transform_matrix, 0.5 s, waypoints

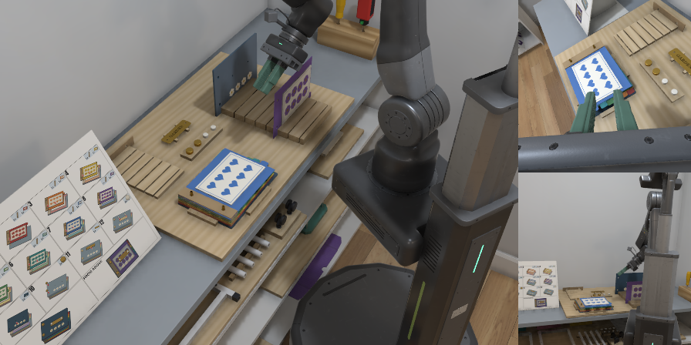R 346 221 1021, -20 73 -66, 98 10 -18, 22. Base. Camera -764 841 1961, 63 -35 -69, -49 -87 -1
matrix: 0.067 0.978 -0.196 0.346 0.681 0.098 0.726 0.221 0.729 -0.182 -0.660 1.021; gripper: 0.022
base: 0.000 0.000 0.000

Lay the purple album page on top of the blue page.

matrix: -0.219 0.869 -0.443 0.403 0.388 0.494 0.778 0.113 0.895 -0.002 -0.445 1.001
